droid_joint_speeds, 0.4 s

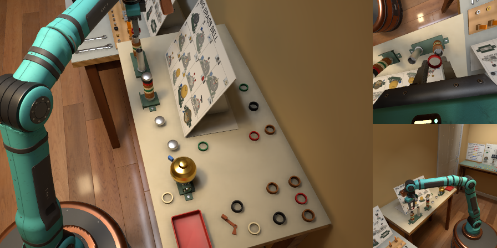R joints -33 15 76 0 90 57, 687 406 159, 0 0 -100, 40 92 0, 34. Camera 266 -535 959, 33 48 -81, 82 -57 0

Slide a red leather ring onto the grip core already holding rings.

[-0.02, 0.01, 0.02, 0.00, -0.03, 0.02, 0.78]
